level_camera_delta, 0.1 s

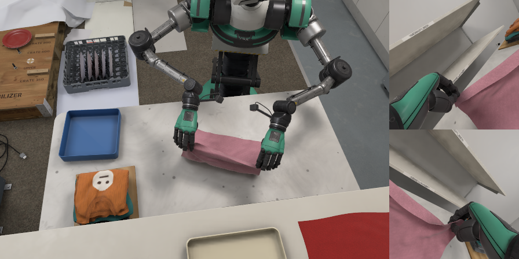R -4 961 529, -7 88 -46, -14 -47 -87, 0, tips 15 51 120, 25 54 125, 4 56 125, -12 51 122, -28 53 109. L 255 963 459, -16 89 -44, 32 47 82, 0, tips 15 -53 119, 23 -55 125, 4 -55 124, -12 -52 122, -28 -54 109. Base. Camera 1093, 1 85 53, 100 -2 0

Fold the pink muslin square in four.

R496513486500500500500t504517489i495485493m501493497r500500500 L496513486500500500500t503485491i497514494m501506498r500500500l500500500
